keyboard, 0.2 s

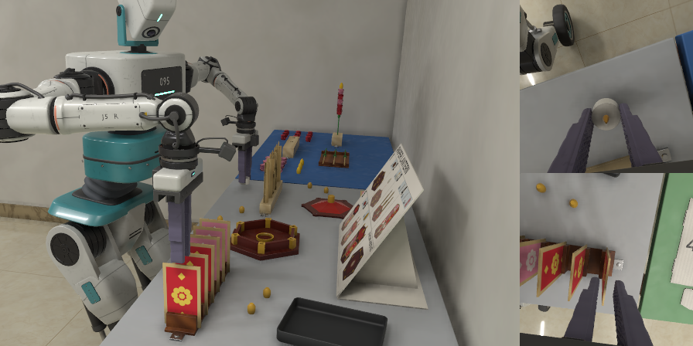R -132 397 820, 0 100 -1, -18 -1 -98, 20. L -38 512 1678, 0 100 0, 36 0 93, 36. Base. Camera 559, 1 28 96, 100 -3 0

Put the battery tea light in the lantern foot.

L> d10 r41 s17 x5
